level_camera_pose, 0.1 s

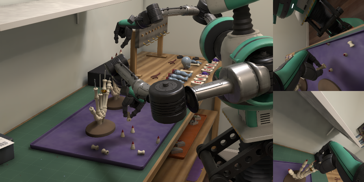R -61 342 1697, -29 92 26, -68 -39 62, 11, tips 15 29 124, 15 65 125, 6 44 74, -10 40 66, -21 39 60. L -12 541 1385, -29 91 30, -94 -20 -28, 1, tips 15 -35 124, 16 -56 126, 7 -45 63, -10 -42 56, -22 -41 51. Base. Camera 644, 1 31 95, 100 -3 0
R485585674471592526432461562011t500500500i500500500m500500500r500500500l500500500 L497635596471591530406480472001t500500500i500500500m500500500r500500500l500500500 B500500500

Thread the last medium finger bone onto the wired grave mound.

L492629600459584535413474459000t500490497i501508497l501500500
